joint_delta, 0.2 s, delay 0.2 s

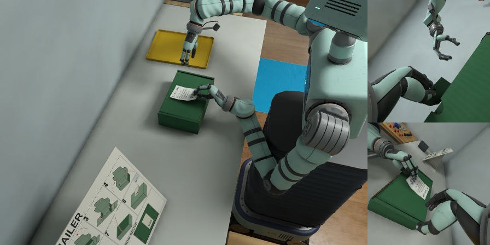R joints 73 54 -48 90 120 -81 -5, 559 -128 948, 0 0 -100, 28 96 0, 40, tips 13 13 104, 18 65 106, 4 65 105. L joints 18 9 -46 113 -60 -58 79, 492 8 904, 91 1 -41, -41 16 -90, 0, tips 13 -35 104, 19 -43 104, 4 -43 106. Torso joints 201. Base. Camera 326 817 1812, 16 -58 -80, -96 -27 1

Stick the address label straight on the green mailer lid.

R503493498495498500500501t500499500i500500500m500500500 L499497500499497498503500t502484493i498509496m500508496 B500500500
